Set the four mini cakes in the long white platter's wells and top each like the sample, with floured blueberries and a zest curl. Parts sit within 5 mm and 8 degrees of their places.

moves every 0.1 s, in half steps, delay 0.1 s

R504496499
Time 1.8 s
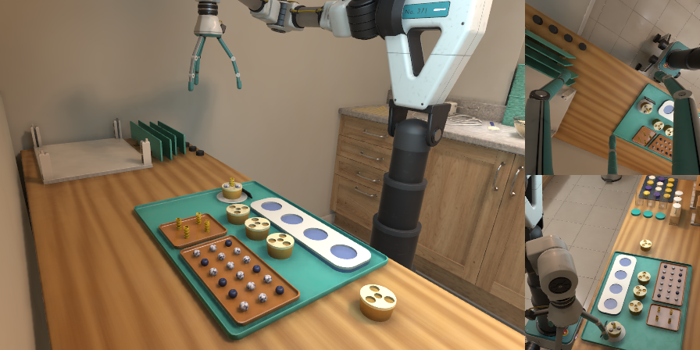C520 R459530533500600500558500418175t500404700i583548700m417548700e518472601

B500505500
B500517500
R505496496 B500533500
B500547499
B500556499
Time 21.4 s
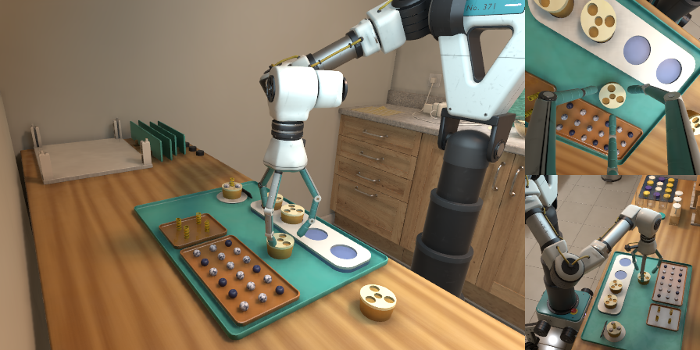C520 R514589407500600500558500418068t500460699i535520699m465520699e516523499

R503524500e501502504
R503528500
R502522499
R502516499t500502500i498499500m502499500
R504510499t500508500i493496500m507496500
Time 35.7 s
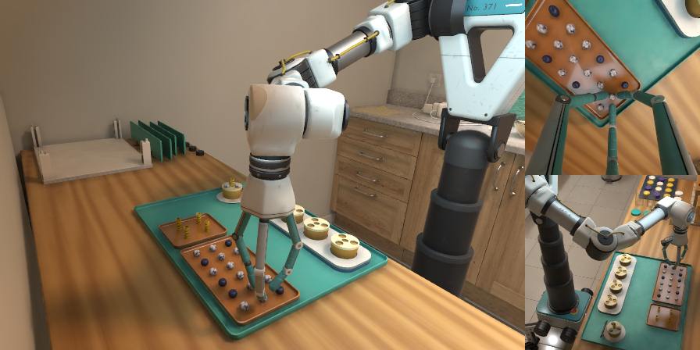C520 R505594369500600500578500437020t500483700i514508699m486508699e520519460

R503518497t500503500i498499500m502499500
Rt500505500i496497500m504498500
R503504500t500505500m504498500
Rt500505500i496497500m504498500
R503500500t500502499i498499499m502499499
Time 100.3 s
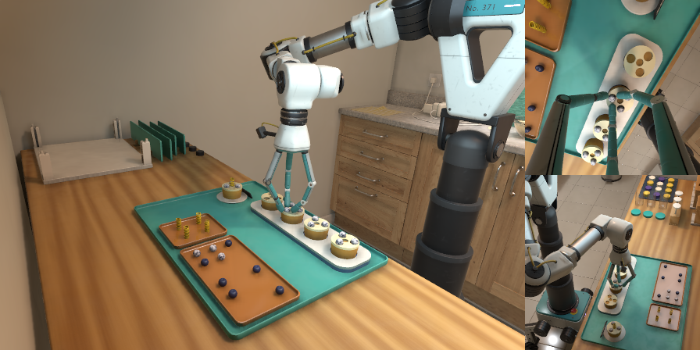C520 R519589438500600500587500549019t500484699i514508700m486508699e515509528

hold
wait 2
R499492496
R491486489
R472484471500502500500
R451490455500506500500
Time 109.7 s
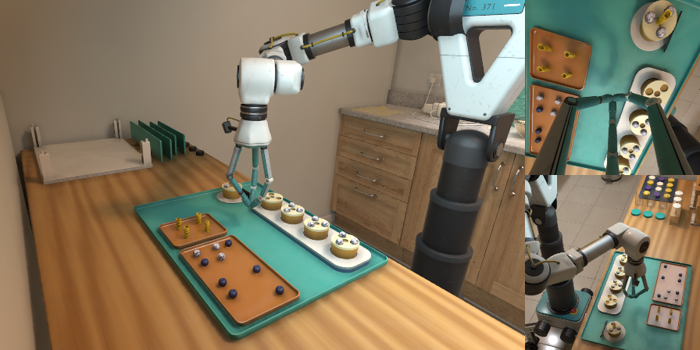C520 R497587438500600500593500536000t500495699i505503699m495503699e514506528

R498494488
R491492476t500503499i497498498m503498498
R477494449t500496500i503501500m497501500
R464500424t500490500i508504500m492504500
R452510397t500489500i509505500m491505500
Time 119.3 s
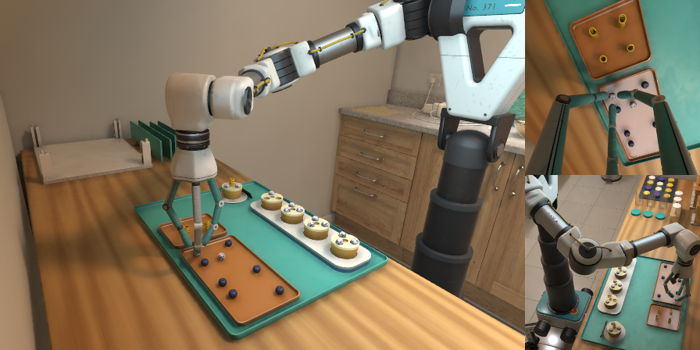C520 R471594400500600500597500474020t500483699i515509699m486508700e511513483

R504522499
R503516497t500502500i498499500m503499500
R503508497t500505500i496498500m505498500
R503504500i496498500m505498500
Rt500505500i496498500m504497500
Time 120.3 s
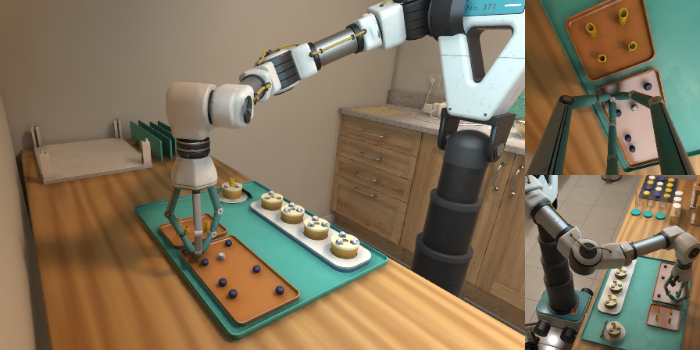C520 R471597400500600500597500474010t500489699i510506699m490506699e512514482

R504498502
R508490506
R514482517
R532474539
R550470562e490492586
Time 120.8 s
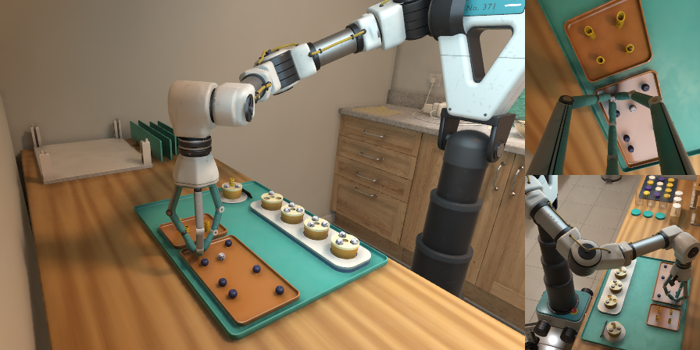C520 R472597401500600500597500474010t500489699i510506699m491505699e511514484

R569470588m505498499
R581470606
R589470616
R593472620
R593472620
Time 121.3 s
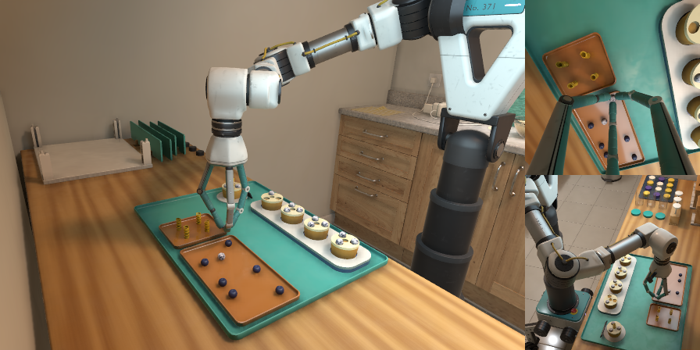C520 R484592417499600500597500474010t500489699i510506699m491506699e511513505

R594476622
R594478622
R593480620
R588482611
R578486599
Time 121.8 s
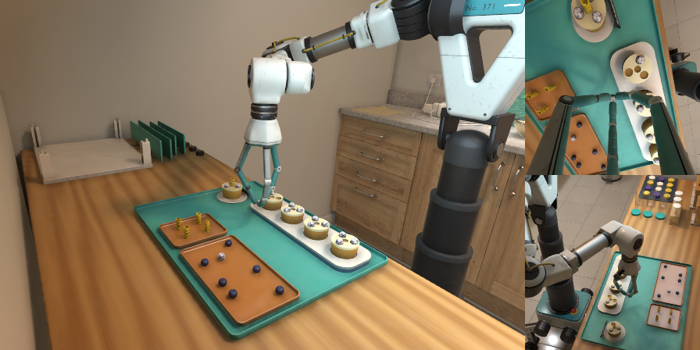C520 R504587443499600500597501474010t500489699i511506699m491506699e516509531

R562492576
R544498554
R528500531
hold
hold
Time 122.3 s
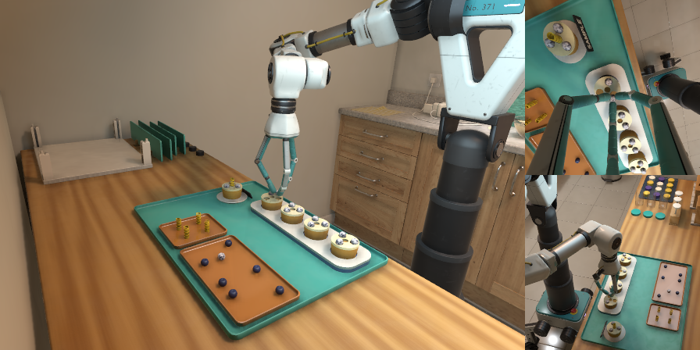C520 R514586455500600500597500474010t500489699i511506699m491506699e522503545

Rt500502500i495498498m504497498
hold
hold
Rt500502500i498499500m502498500
Rt500502499i499499500m502499500
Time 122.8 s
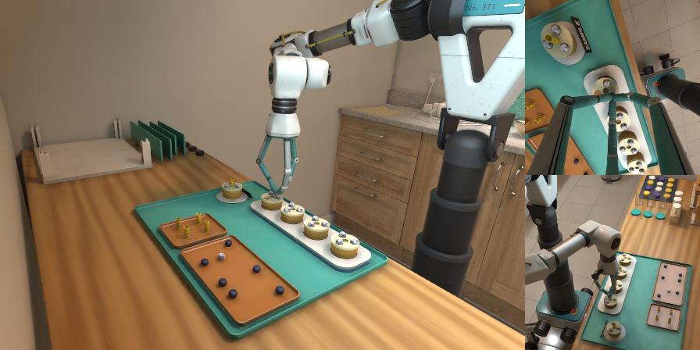C520 R515586456500600500597500474002t500491699i506504698m494503698e522503546

Rt500501501i501500502m499501502
Rt500503501i499499502m502499502
Ri498499501m502499501
R503498497t500505500i496498500m504498500
R503502495t500504499i495497498m505497498
R505504493t500505498i493496497m507495497
Rt500506498m508495497
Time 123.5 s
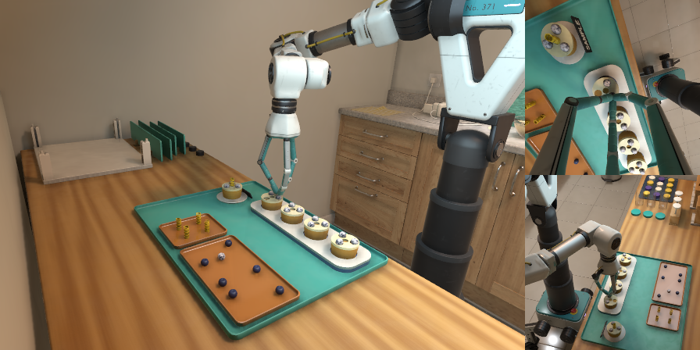C520 R515586456500600500597500474000t500494700i506504700m495503700e522503546

hold
hold
R499492493t500505498
R495486484t500502498i497498498m504497497
R483486460t500495499i503502499m496502498
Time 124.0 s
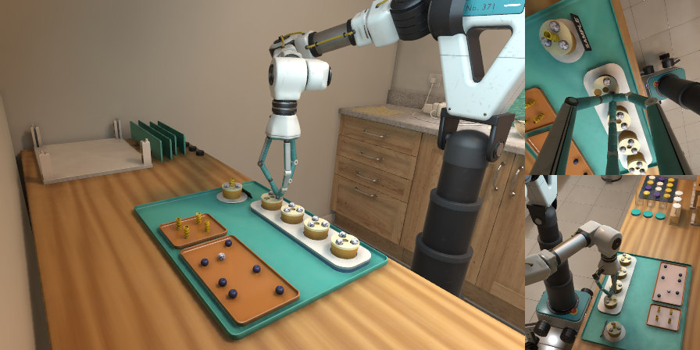C520 R515587455500600500597500474000t500495700i505503700m496503700e522503545

R471490436500502500500t500490500i508505500m491505499
R456498407500504500500t500490500i508505500m491505500
R446504389
R442508377500504500500t500498500
R441510373
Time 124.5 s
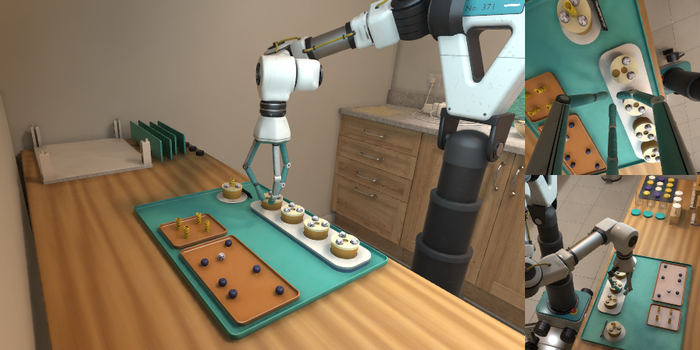C520 R507586440501600500596499473019t500484699i514508699m486508699e517509533

R441512373500504503500
R441514373500504503500
R439516374
R440518376498504501500
R445518385498504501500
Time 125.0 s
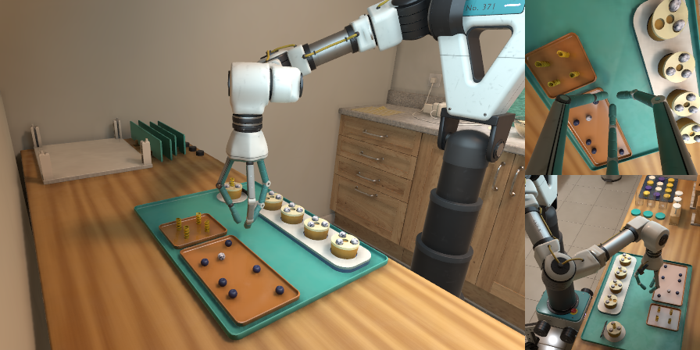C520 R494589416501600501596499470020t500484699i514508699m486508699e512515508

R452518400
R464516424500504503500
R476514448
R489508470
hold
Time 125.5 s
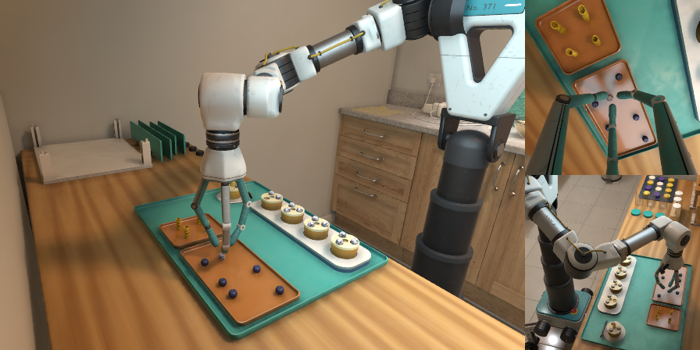C520 R485593399501600501595500468020t500484699i514508699m486508699e512516487

hold
R502498499498500501500
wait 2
R503510500
R503520500
R503522500
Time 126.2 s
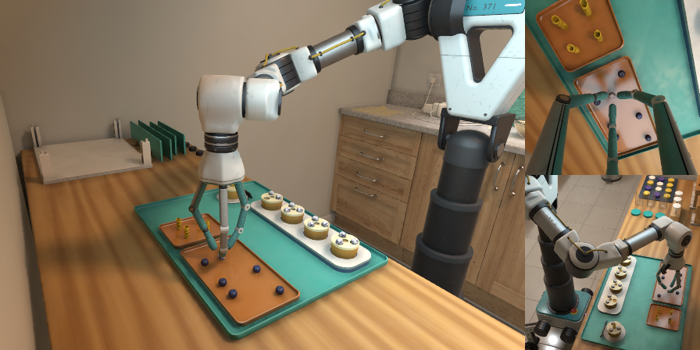C520 R484594398500600500595500468020t500484699i514508699m486508699e512517486

R502518499t500502500i499499500m502499500
Rt500505500i497498500m504498500
R502504499
Rt500505500i497498500m504498500
R503500500t500500501i496498500m500499500
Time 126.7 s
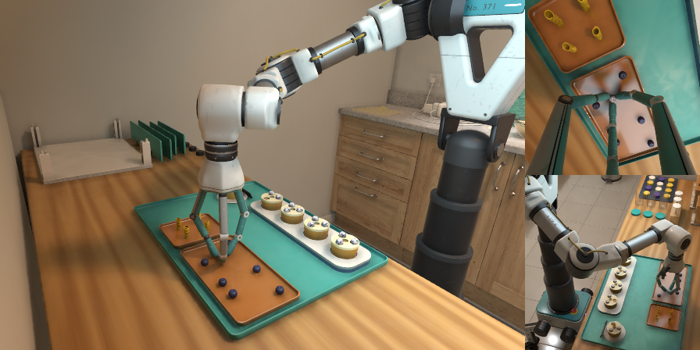C520 R484598398500600500595500468013t500488699i512507699m489507699e513518485

Rt500502499i497498499m503497499
Rt500504498i496497498m505497498
hold
Ri497498499
R503496500
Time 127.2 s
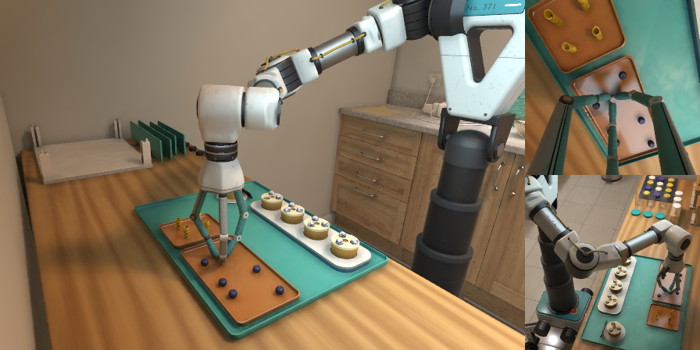C520 R484598398500600500595500468011t500489699i511506699m490506699e513518485

R505490506i496498499
R509482514
R516476536e491490543
R525472559t500501500e489488568
R535472587t500502500i498499499m502498499e490486598
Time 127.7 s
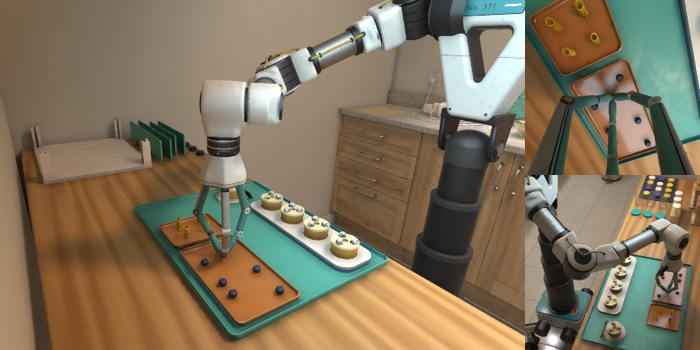C520 R485596401500600500595500468004t500492698i507504698m493504698e513518488

R543470607m502499500
R549470620t500499501i501501502m498501502
R551472626t500502501i500500502m501500502
R551472626i499499501m502499501
R552474628t500504500i496498500m504498500
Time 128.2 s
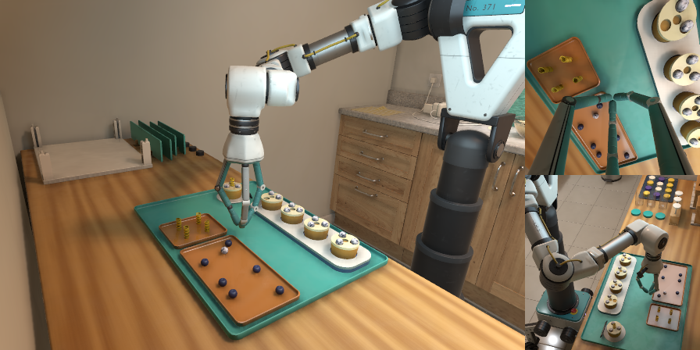C520 R493590422499600500595501468002t500493699i507504699m494504700e512515510

R547476614t500504500i496497500m504497500
R534484580i496497500
Rt500505498i495497497m506496497
Rt500506498i493496497m508495497
Rt500506498
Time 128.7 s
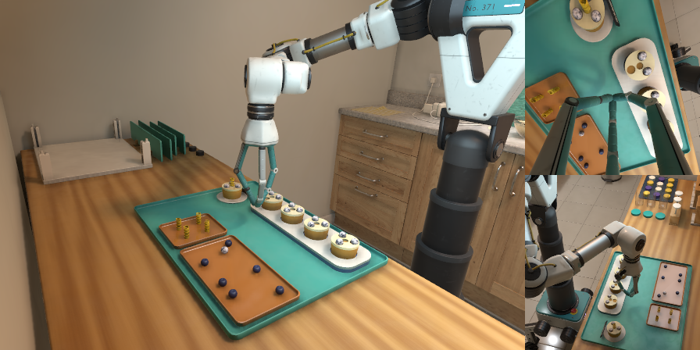C520 R501587439500600500595500468000t500495700i506503700m495503700e516510529

hold
Rm507495497
hold
R500494490t500502498i497498498m503498497
R495492478t500494499i504502499m496502498
R486494457t500489500i508505500m491505500
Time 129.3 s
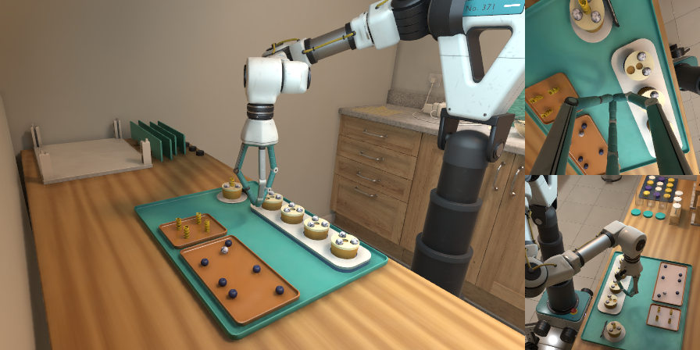C520 R501587439500600500595500468000t500495700i506503700m495503700e516510529

R477498436i508505500m491505500
R468506413t500494500
R460512394t500498500
R457516383
R455520382
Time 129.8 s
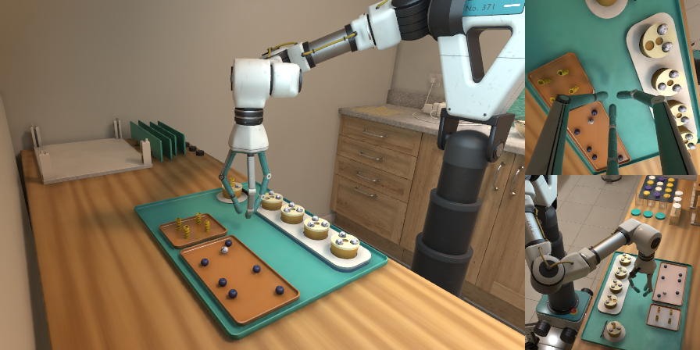C520 R494588425500600500595500468020t500483699i514508699m486509699e513513517

R459522389
R464522405
R473520429
R483516454
R493510475
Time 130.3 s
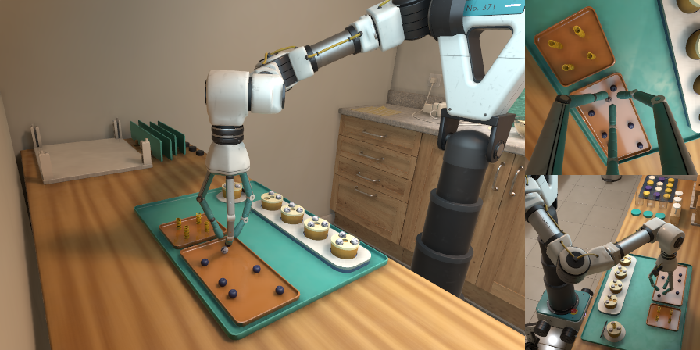C520 R486593406501600501595500468020t500483700i514508699m486509699e512516495

R498504488
hold
hold
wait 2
R503510500
R503520500
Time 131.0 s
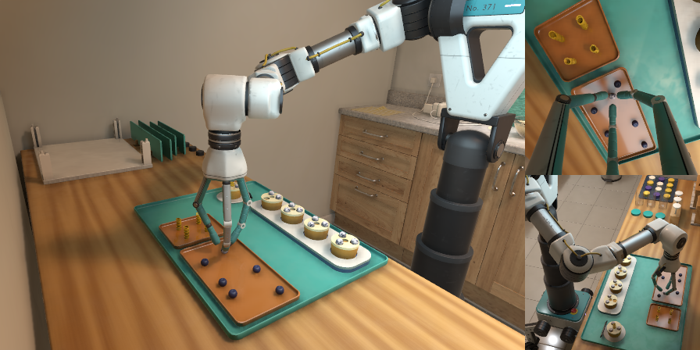C520 R485594404500600500595500468020t500483700i514508699m486509699e512517491

R503522500
R503518500t500503500i498499500m502499500
R503510500t500505500i496498500m504498500
R504506499t500505500
Rt500505500i496498500m504497500
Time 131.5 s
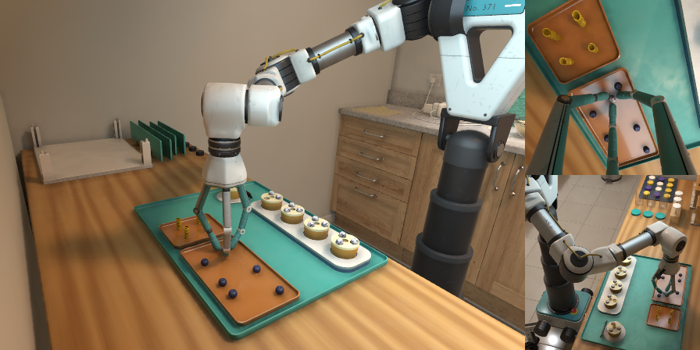C520 R485598404500600500595500468016t500486700i512507699m487508699e513518491

Rt500501500i499499500m500499500
Rt500504498i495497498m505497498
hold
Rt500506498i494496498m506497498
hold
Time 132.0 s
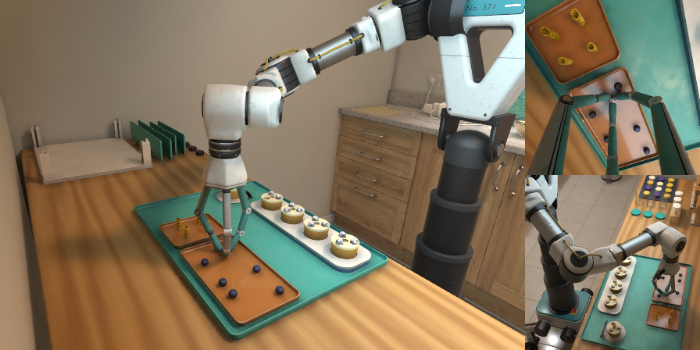C520 R485598404500600500595500468011t500488699i510506699m490506699e513519491

R503496500
R504488505
R509476514
R517464537
R527456565
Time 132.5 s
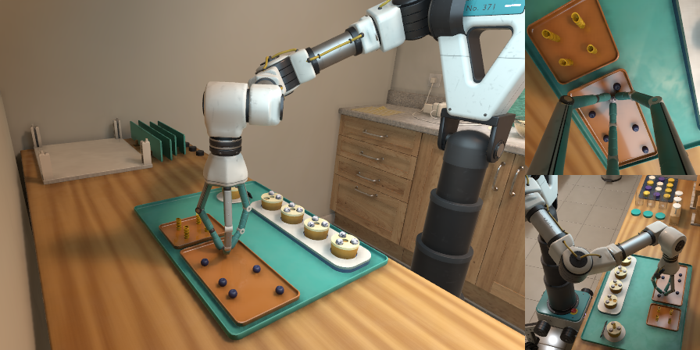C520 R485596405500600500595500468011t500489699i510506699m490507699e513518492

R540454597
R549456617
R555458631e507468639
R557464637e514462644
R558468638e521454643
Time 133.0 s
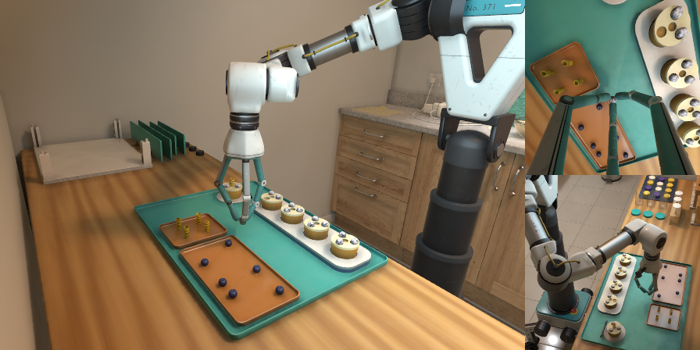C520 R494588424499600500595501468011t500489699i510506699m490507699e513515512

R560476637
R555482628
R551490613t500504499i494497498m504495498
R539500587
R527508558
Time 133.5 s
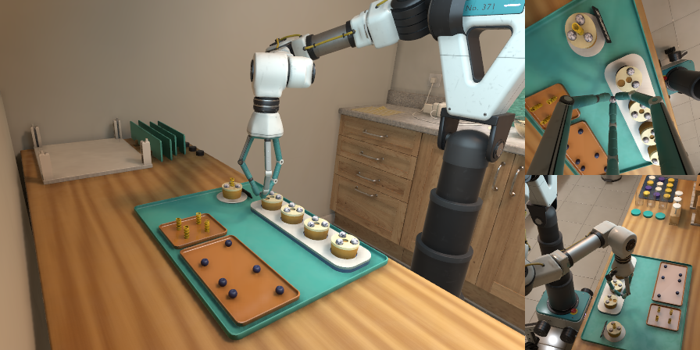C520 R504585449499600500595500468011t500489699i510506699m490506699e519506538

R517510533
Rm505497499
hold
hold
hold
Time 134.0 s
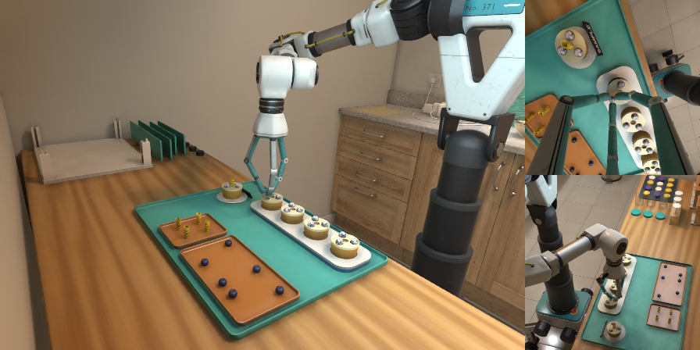C520 R507586455500600500595500468011t500489699i510506699m489506700e522503545

hold
R502504499
R502510499
R502514499
R502512499t500503499i496498498m504498498
R502508499t500501500i499499500m501499500
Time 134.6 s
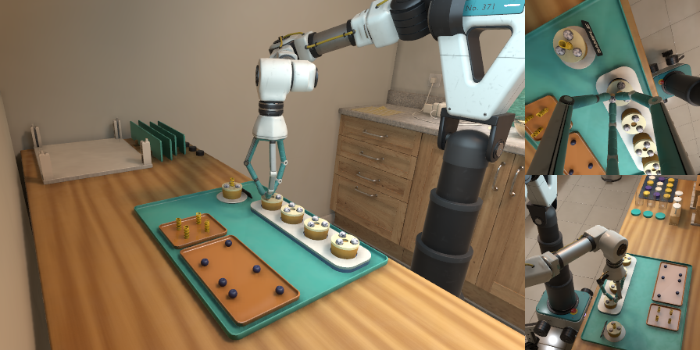C520 R507588455500600500595500468011t500489699i510506699m489506700e522504544

Rt500499500i501500500m499500500
Rt500499500i501501500m499500500
Rt500498500i502501500m498501500
Rt500497500i502501500m498501500
Rt500497500i502501500m497502500
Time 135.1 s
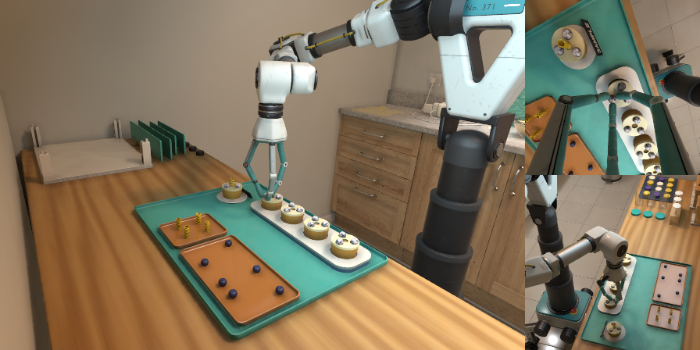C520 R507589455500600500595500468015t500487700i512508700m488507700e522504544

Rm498501500
Rt500499500
Rt500499500i501500500
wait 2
R499488496
R493478488
R472470469
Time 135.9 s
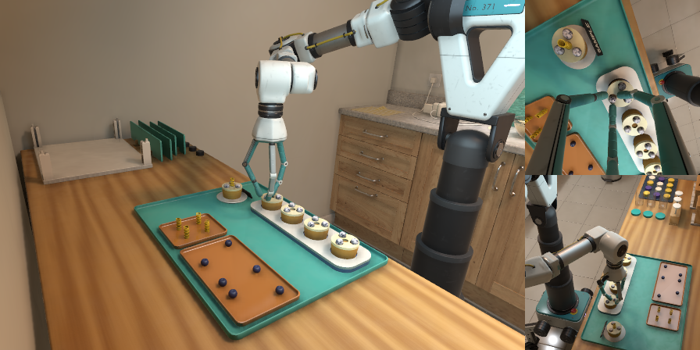C520 R507589455500600500595500468020t500483700i514508700m486509700e522504544

R447472448
R421480425
R404486408
R395496400
R394504398
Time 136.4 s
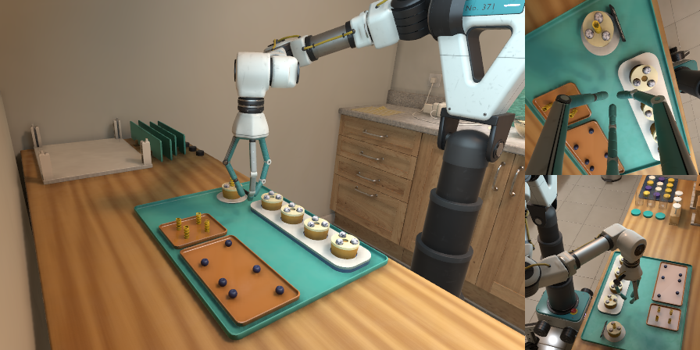C520 R493585443500600500595500468020t500483700i514508700m486509700e517507534

R402512405
R413518416
R435522436
R459524459
R478516479
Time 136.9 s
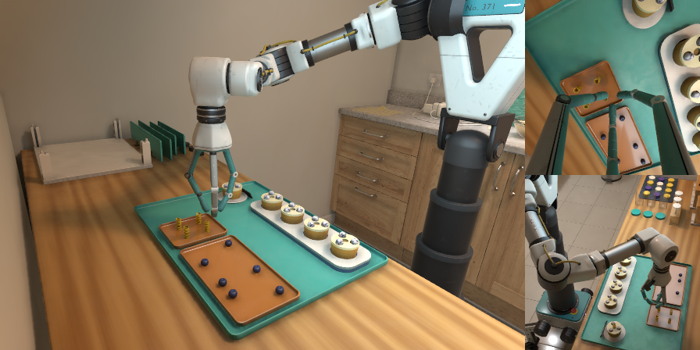C520 R475588427501600500595499468020t500483700i514508700m486509700e512512512

R491508492
hold
R502500499
hold
hold
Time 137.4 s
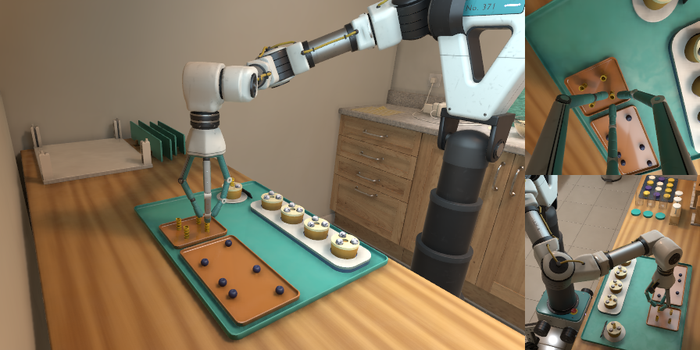C520 R473590425500600500595500468020t500483700i514508700m486509700e511513509

R503512500
R503524500e500504497
R503528500
R502522499t500503500i497498500m503498500
Rt500505500i495497500m505497500
R504506499t500505500
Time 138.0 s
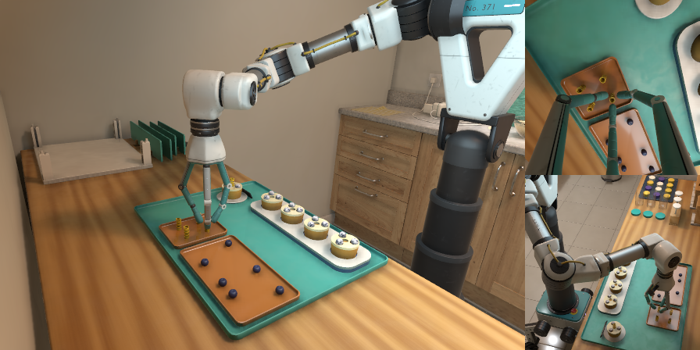C520 R472594425500600500595500468019t500484700i514508700m486508700e511513508

Rt500505500i495497500m505497500
Rt500505500i495497500m505497500
Rt500501499i498499499m502499499
Rt500504498i494497497m506496497
hold
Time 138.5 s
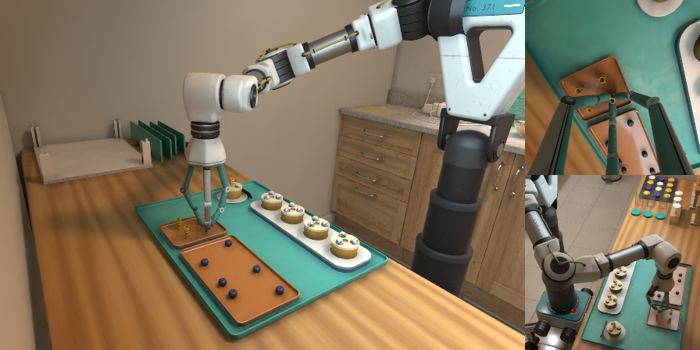C520 R473595425500600500595500468008t500489700i509505700m491506701e512514508

Ri495497498
R503494500m506497498
R504486502
R511476507
R528466521
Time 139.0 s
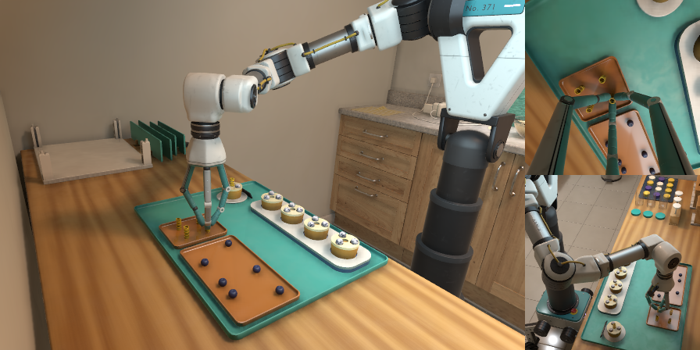C520 R473595425500600500595500468007t500490699i509505699m491505700e512514508

R547458539
R569454560
R587454576
R599458587
R604464590
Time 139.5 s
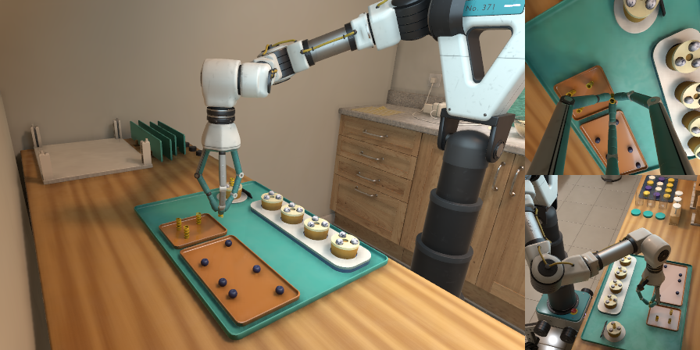C520 R481588433499600500595500468007t500490699i509505699m491505700e513511519

R606468592
R604474590
R598482585
R586492574
R565502555
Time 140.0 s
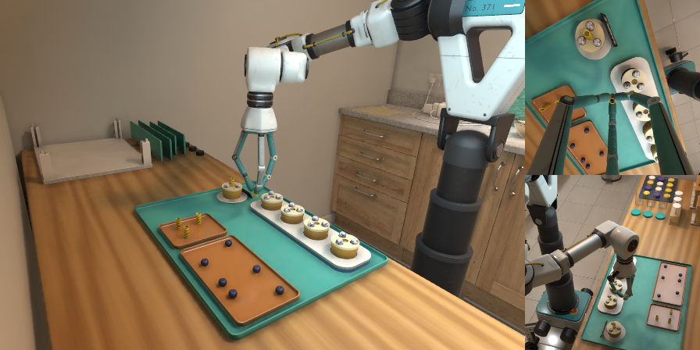C520 R502582450499600500595501468007t500490699i509505699m491505700e519505540

R546510535
R526508520
hold
hold
hold
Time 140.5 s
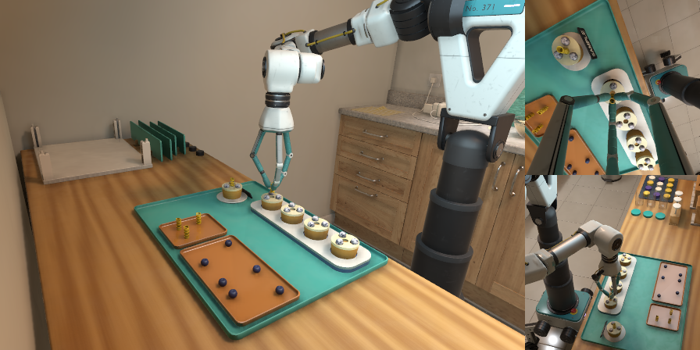C520 R511583457500600500595500468007t500490699i509505699m491505700e523502547

hold
R503510497
R503520497
R503524497
R502520499
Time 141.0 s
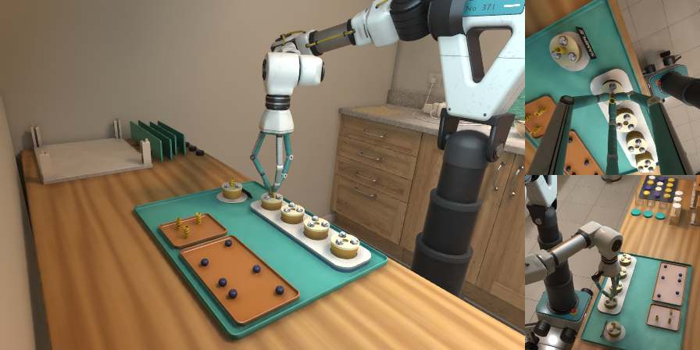C520 R511585457500600500595500468007t500490699i509505699m491505700e523502547

hold
Ri496496498
hold
hold
Rt500503499i497498499m504498498
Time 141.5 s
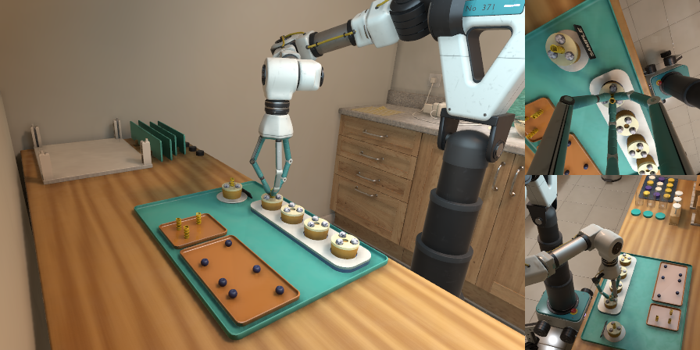C520 R511587457500600500595500468007t500489699i509504699m491505700e523503547

R504498499t500501500i499499500m501499500
Rt500499500i500501500m499500500
Ri501501500m499501500
Rt500498500i502501500m498501500
Rt500497500i502501500m498501500
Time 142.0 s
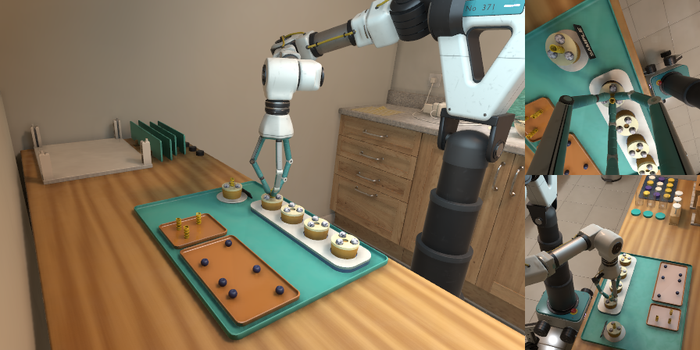C520 R511587457500600500595500468010t500488699i510505700m490506700e523503547

Rt500495500i504502500m496503500
Rt500497500i503502500m496502500
hold
Rm499500500
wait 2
R503486500
R502474499
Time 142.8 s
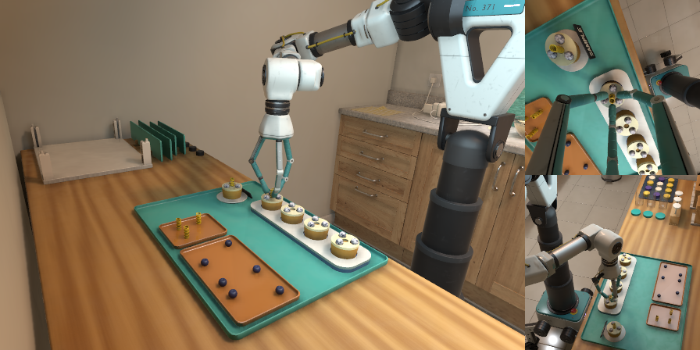C520 R511587457500600500595500468020t500484699i514508700m485508700e523503547

R488456492
R470448483
R438454462e476490468
R409468445
R386488433
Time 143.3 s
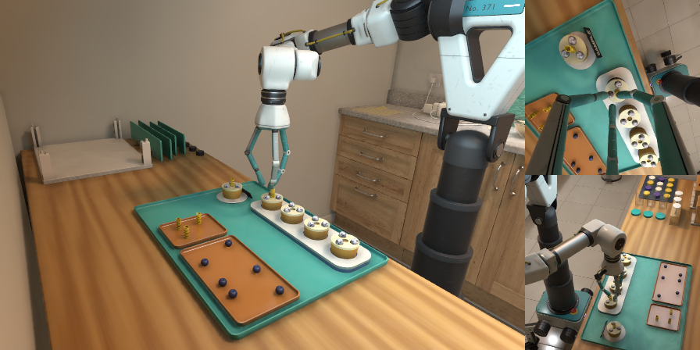C520 R507581455500600500595500468020t500484699i514508700m485508700e522502545

R374504427
R371518427
R374530427
R383538433
R398542441
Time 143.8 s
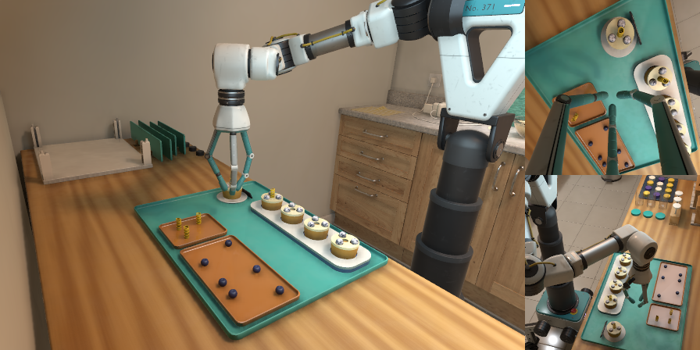C520 R482582443501600500595499468020t500484699i514508700m485508700e514506528

R425540455
R450534471
R475522485
hold
hold
